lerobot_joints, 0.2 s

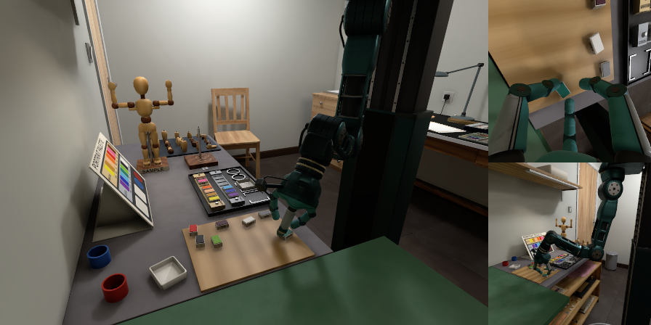R joints -26 4 113 -9 -84 162, 424 98 841, 4 -34 -94, -81 -56 17, 36, tips 0 -27 152, 23 13 152, -23 13 152. Torso joints 685. Base. Camera 795 501 1215, -50 -78 -37, -84 54 -1
{"j1.pos": -26.2, "j2.pos": 4.4, "j3.pos": 112.7, "j4.pos": -9.0, "j5.pos": -84.3, "j6.pos": 161.9, "grip.pos": 25, "thumb_x.pos": 0.0, "thumb_y.pos": -26.6, "thumb_z.pos": 152.1, "index_x.pos": 23.2, "index_y.pos": 13.4, "index_z.pos": 152.2, "middle_x.pos": -22.5, "middle_y.pos": 13.0, "middle_z.pos": 152.2, "t1.pos": 684.7, "forward.pos": 0.0, "left.pos": 0.0, "turn_left.pos": 0.0}

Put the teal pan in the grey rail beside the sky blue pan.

{"j1.pos": -26.1, "j2.pos": 4.1, "j3.pos": 111.7, "j4.pos": -8.9, "j5.pos": -82.8, "j6.pos": 161.9, "grip.pos": 18, "thumb_x.pos": 0.0, "thumb_y.pos": -20.1, "thumb_z.pos": 152.1, "index_x.pos": 20.0, "index_y.pos": 11.8, "index_z.pos": 152.2, "middle_x.pos": -19.3, "middle_y.pos": 11.4, "middle_z.pos": 152.2, "t1.pos": 684.7, "forward.pos": 0.0, "left.pos": 0.0, "turn_left.pos": 0.0}
